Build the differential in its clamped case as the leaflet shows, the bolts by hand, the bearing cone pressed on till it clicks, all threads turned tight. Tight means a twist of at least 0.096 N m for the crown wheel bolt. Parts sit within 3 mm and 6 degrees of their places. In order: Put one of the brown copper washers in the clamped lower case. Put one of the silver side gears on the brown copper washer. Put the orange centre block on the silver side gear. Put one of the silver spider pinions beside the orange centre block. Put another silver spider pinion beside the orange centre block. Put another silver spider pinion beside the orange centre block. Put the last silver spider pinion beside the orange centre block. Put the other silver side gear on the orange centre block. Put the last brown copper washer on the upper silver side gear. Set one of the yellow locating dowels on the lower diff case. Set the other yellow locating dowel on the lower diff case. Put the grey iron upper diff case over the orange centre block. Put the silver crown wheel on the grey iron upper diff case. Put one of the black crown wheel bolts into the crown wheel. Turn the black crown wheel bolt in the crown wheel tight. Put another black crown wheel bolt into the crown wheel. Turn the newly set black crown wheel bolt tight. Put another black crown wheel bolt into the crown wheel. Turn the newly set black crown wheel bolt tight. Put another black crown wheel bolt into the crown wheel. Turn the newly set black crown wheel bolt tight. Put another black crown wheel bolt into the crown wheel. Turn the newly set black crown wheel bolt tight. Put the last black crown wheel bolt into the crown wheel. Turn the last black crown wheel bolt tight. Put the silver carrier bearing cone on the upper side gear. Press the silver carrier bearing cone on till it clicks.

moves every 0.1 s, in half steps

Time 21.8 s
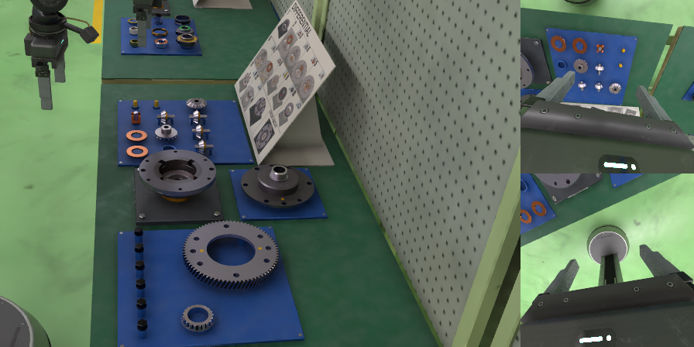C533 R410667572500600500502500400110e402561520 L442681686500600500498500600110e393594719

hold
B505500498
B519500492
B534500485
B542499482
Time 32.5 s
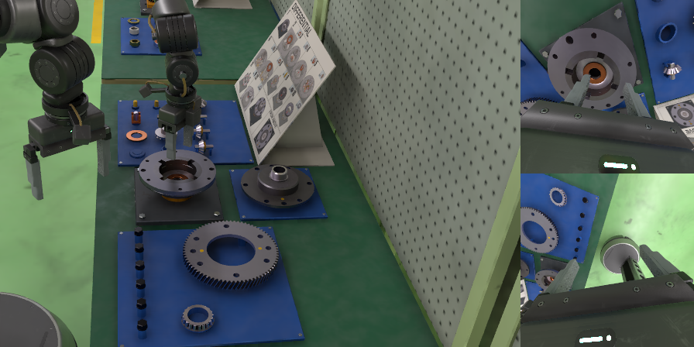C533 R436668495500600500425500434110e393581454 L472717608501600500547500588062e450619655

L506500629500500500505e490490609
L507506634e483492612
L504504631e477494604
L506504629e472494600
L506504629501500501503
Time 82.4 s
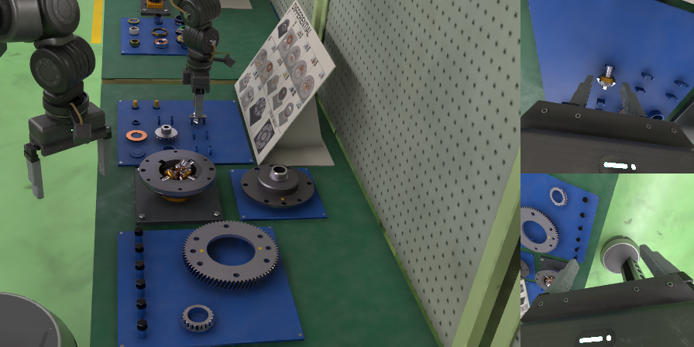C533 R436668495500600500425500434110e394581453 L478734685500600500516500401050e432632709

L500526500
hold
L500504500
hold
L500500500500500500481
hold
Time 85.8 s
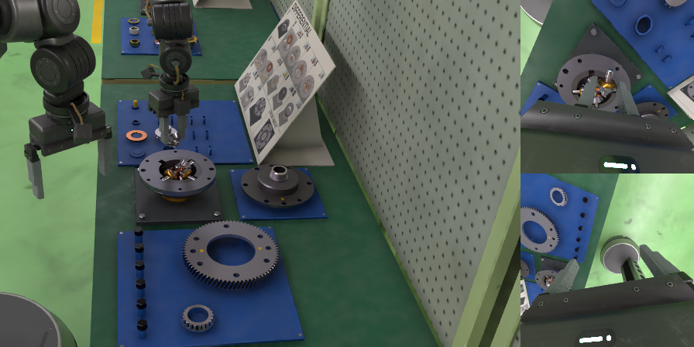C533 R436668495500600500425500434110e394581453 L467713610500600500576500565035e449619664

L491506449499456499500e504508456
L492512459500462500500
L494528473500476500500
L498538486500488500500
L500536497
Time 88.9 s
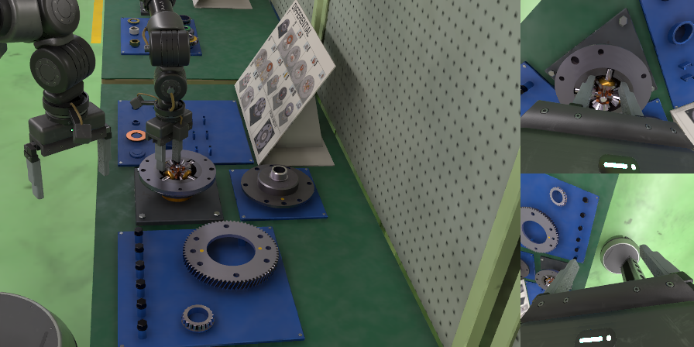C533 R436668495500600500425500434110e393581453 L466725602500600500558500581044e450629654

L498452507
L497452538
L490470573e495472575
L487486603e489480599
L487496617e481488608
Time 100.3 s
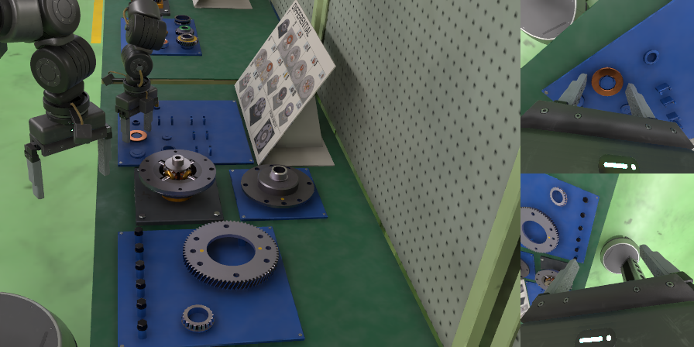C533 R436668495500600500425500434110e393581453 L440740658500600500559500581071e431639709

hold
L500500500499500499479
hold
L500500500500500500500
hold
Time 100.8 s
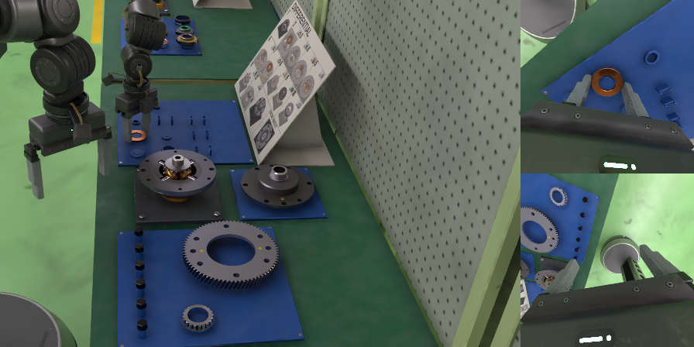C533 R436668495500600500425500434110e394581453 L440740658500600500559500581054e431639709

hold
hold
hold
hold
L500476500
L500450500
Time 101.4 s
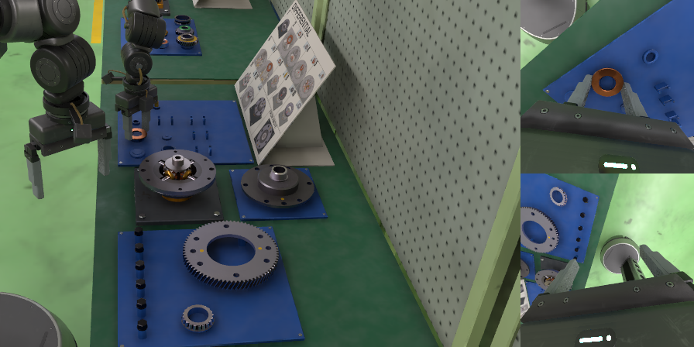C533 R436668495500600500425500434110e393581453 L440737658500600500559500581054e431638710

L500416500e498440510
Re500500500 L499392499e497420508
L503376492e497410505
L511382477e505416488
L533422441e533442444
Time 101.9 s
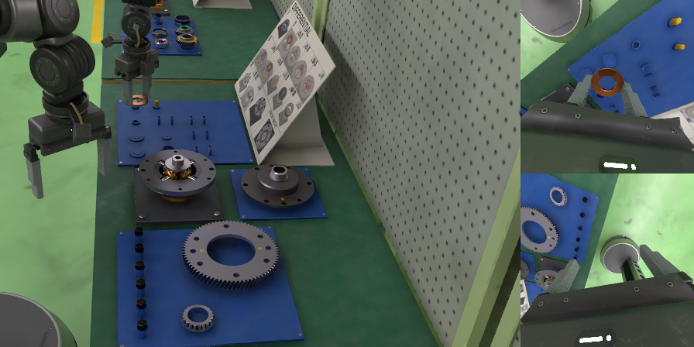C533 R436667495500600500425500434110e394581453 L442710655501600500559500581054e430620711

L552466402e557472408
L562494380e566484376
L566500376e557476371
L565498377e547484372
L560500381e535496377
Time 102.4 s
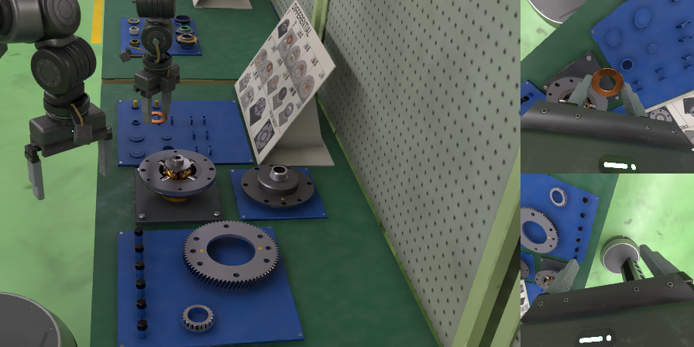C533 R436668495500600500425500434110e394581453 L458708625499600501559500581054e445613682

L559500386
L557500393
L550500406
L540502424
L528510445
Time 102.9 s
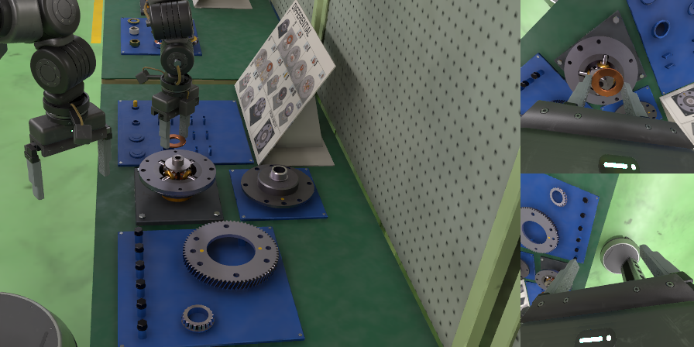C533 R436668495500600500425500434110e393582453 L470709601500600500559500581054e449615655

L520518463
L511524482
L506522495
L500518500
L500512500
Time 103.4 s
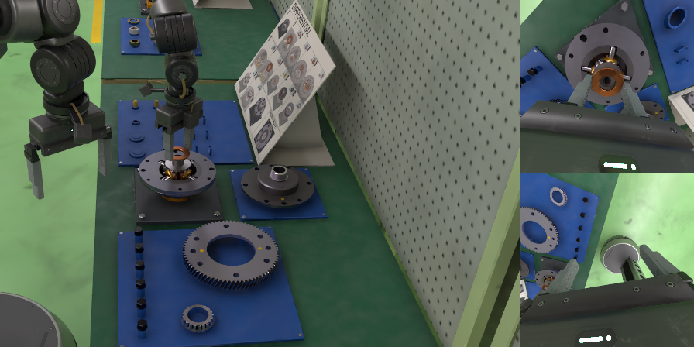C533 R436668495500600500425500434110e393582453 L472714598500600500559500581054e449620649

L500508500
L500506500
L499504501
hold
hold
hold
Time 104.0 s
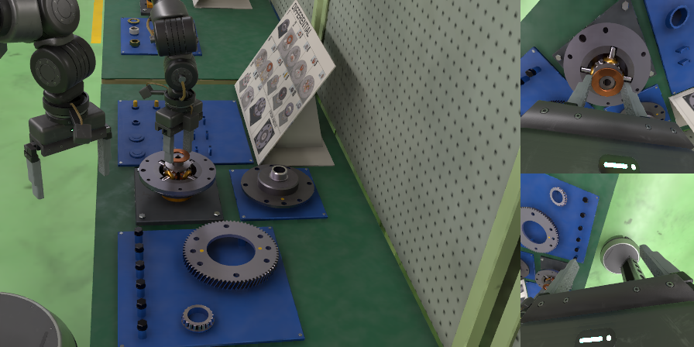C533 R436668495500600500425500434110e393582453 L472715598500600500559500581054e449621649

hold
L500500500
hold
L500504500
L500508500
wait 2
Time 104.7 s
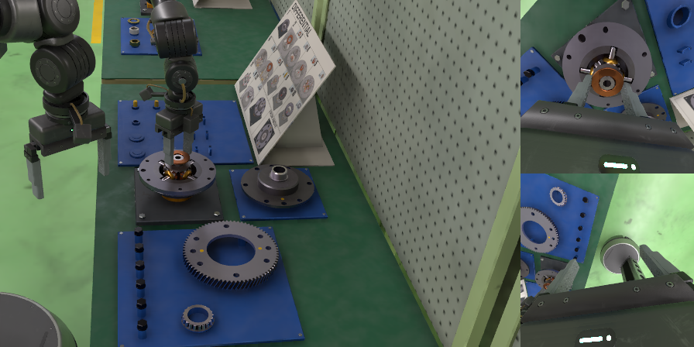C533 R436668495500600500425500434110e393582453 L472716598500600500559500581054e450622648

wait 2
L500500500
L500506500
L500514500e500502494
L499516501
L500514500
L500510500
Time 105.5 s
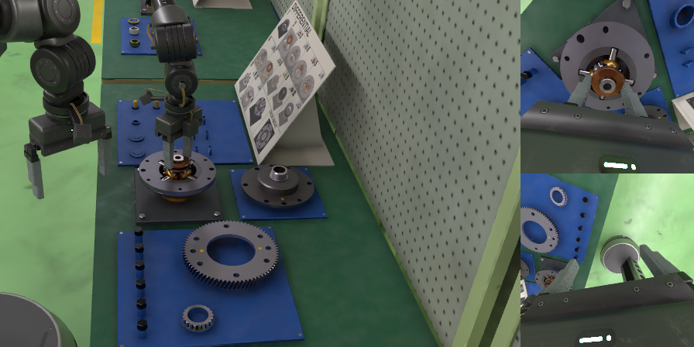C533 R436668495500600500425500434110e394581453 L472719598500600500559500581054e450623647

hold
hold
L499500501500500500510
hold
hold
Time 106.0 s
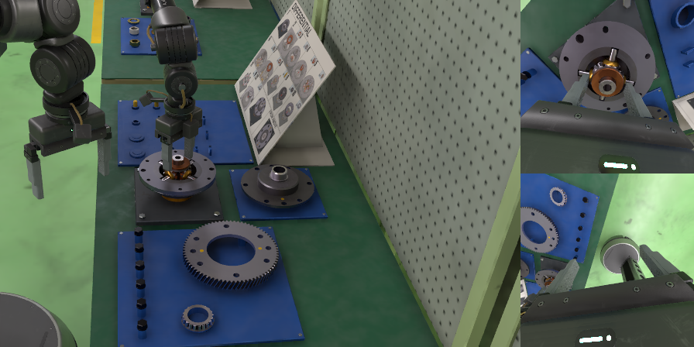C533 R436668495500600500425500434110e394581453 L472720598500600500559500581064e450623647

hold
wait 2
L500474500
L498452507500500500497
L491450538
L482468575
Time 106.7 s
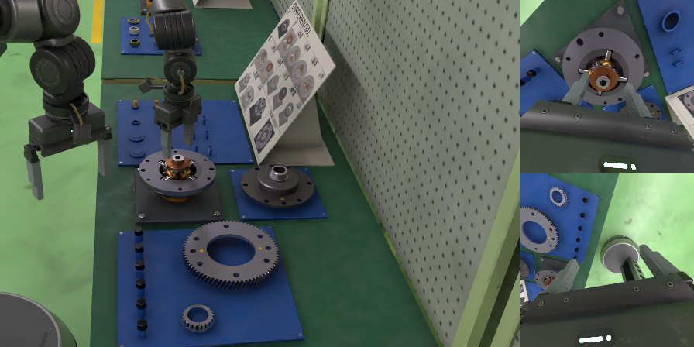C533 R436668495500600500425500434110e394581453 L471712602500600500559500581061e449618651

L477484606e493480606
L474496620499500501493e485482613
L472500622e478488616
L471500620501500501497
L471500620
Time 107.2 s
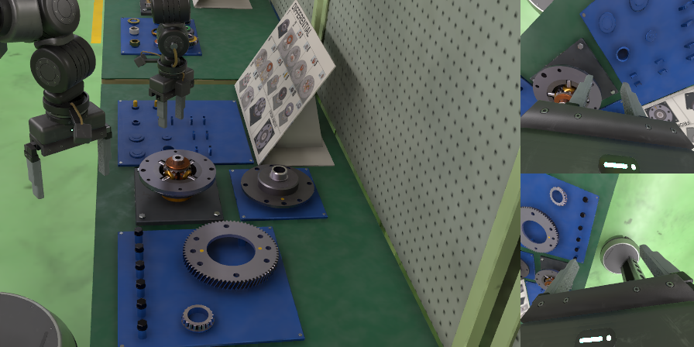C533 R436668495500600500425500434110e393582453 L464711632500600500559500581051e445615680

L471500620500500500496
L472502622
L472502622500500500496e445494600
L472500622501500501500
L472498619501500501497
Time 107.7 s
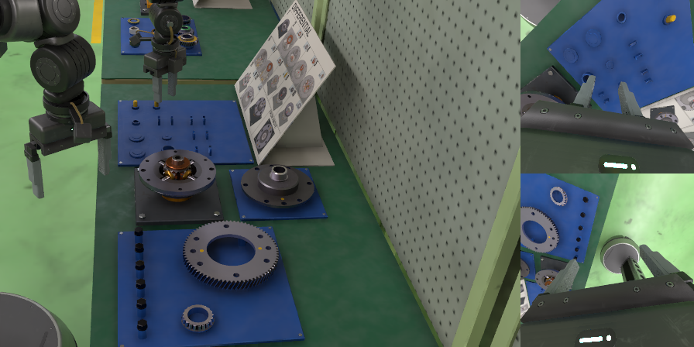C533 R436667495500600500425500434110e394581453 L457711663500600500559500581040e432614708

L471500620
L472502622500500500496
L472514622e421510576
L472528616500500500496e427520563
L478554595e442544549
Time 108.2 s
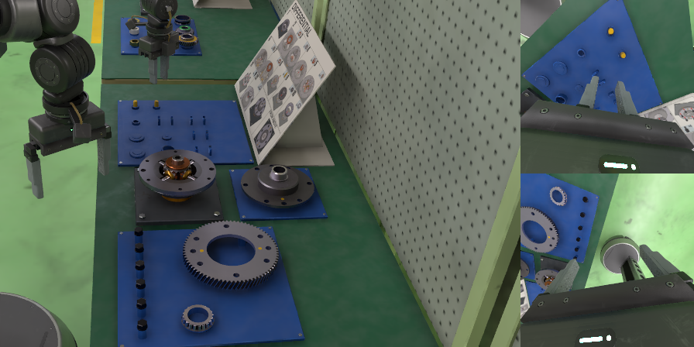C533 R436667495500600500425500434110e393582453 L450715693500600499559501581032e412617729

L483574574e461556532
L489572550
L493556531
L498530513
hold
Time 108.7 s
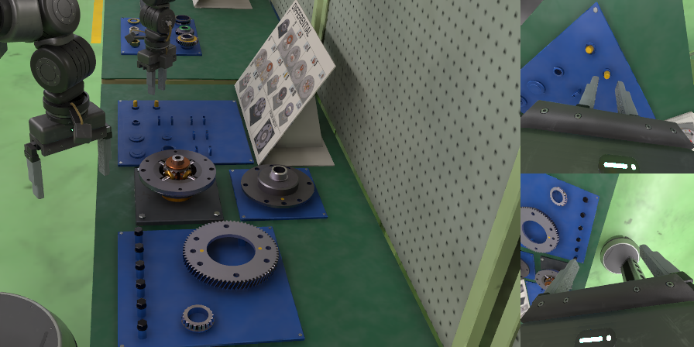C533 R436668495500600500425500434110e393581453 L448729703500600499559501581032e406627734

hold
hold
hold
L500516500
L500530497
L500538497
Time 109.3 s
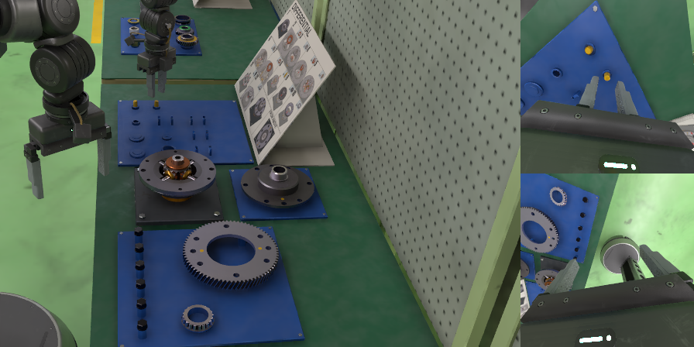C533 R436668495500600500425500434110e393581453 L448732703500600500559500581032e407628733

L501538499
L500530500
L499520501
L500510500
hold
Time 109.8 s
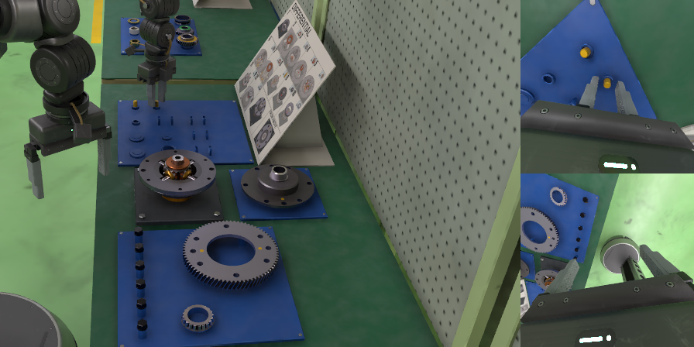C533 R436667495500600500425500434110e393581453 L448739703500600500559500581032e409632732

hold
L500498500500500500476
hold
hold
hold
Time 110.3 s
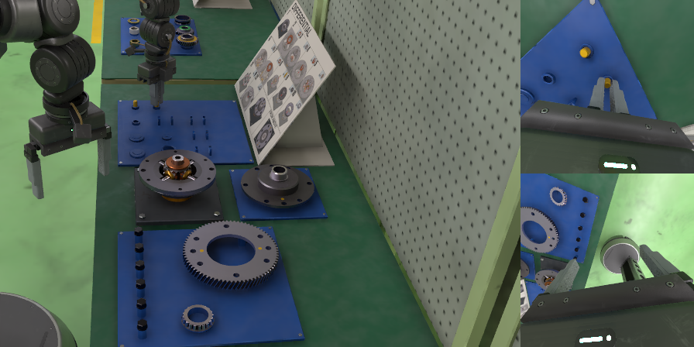C533 R436668495500600500425500434110e393581453 L448738703500600500559500581011e409632732

hold
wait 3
L499478499
L499452499
L500418500
L501394499
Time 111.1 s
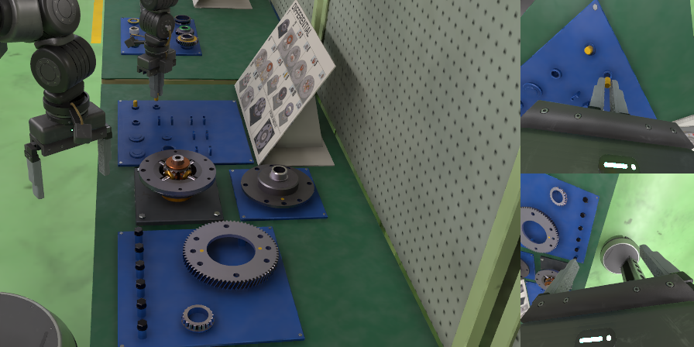C533 R436668495500600500425500434110e393581453 L448730703500600499559500581011e406628734

L506382486
L513388467
L529428431e547460466
L547470396501500501500e584472438
L555496376e601484418
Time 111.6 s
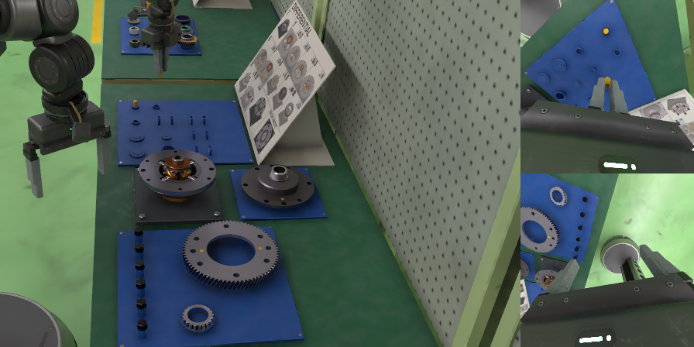C533 R436667495500600500425500434110e394581453 L453708690500600500559500581011e412617729

L557500371e599494406
L554500374e589494404
L552498375e582498397
L552500375e574500394
L552500375e565500390
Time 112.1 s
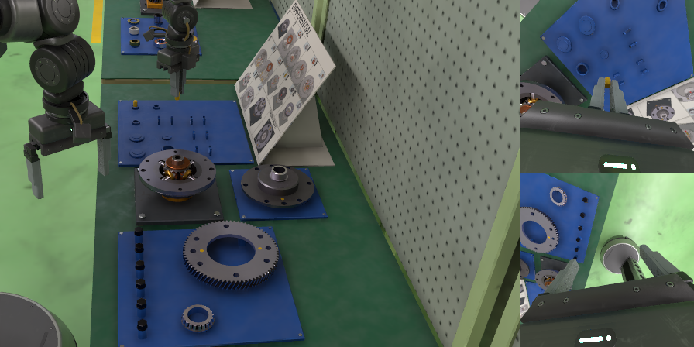C533 R436667495500600500425500434110e393581453 L467708658500600500559500581011e435616703

L554500374
L554500374
L553500377
L553498377
L550498382
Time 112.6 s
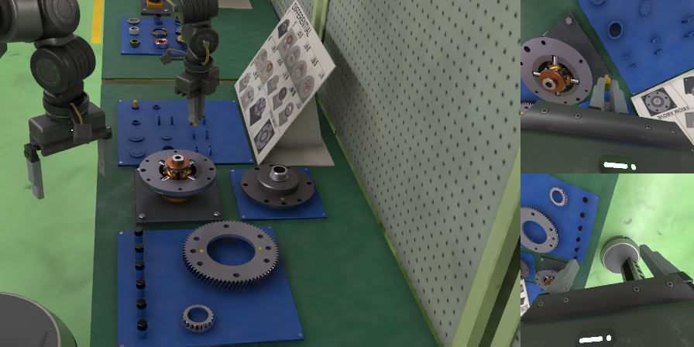C533 R436668495500600500425500434110e394581453 L481708626499600500559500581011e448618672

L547500391e514506372
L539500406e505502383
L534502424
L526512445
L518524463
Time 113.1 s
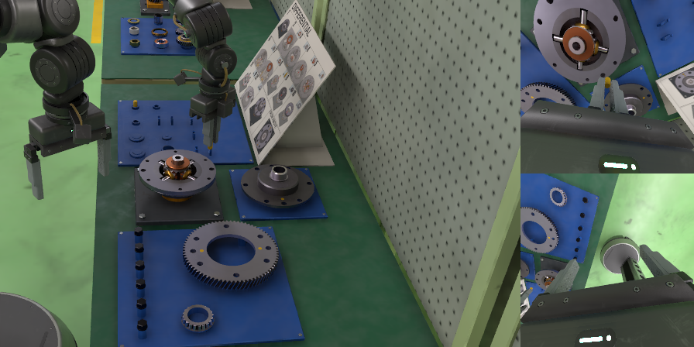C533 R436668495500600500425500434110e394581453 L491709603500600500559500581011e449621644

L508540482
L503550495
L500544500
L500528500
L499514501
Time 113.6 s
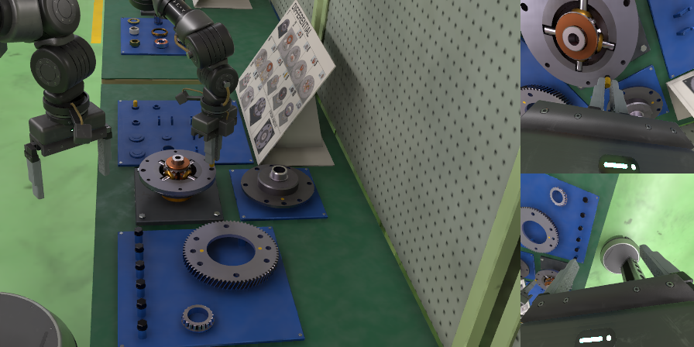C533 R436668495500600500425500434110e394581453 L492719601500600500559500581011e449628639

hold
hold
L501498501
hold
hold
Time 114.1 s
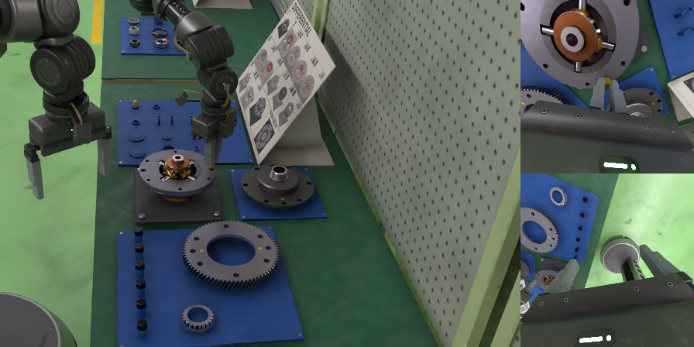C533 R436668495500600500425500434110e394581453 L492720601500600500559500581011e449628639

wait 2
L500502500
L500508500
L500514500
L500516500
L500514500
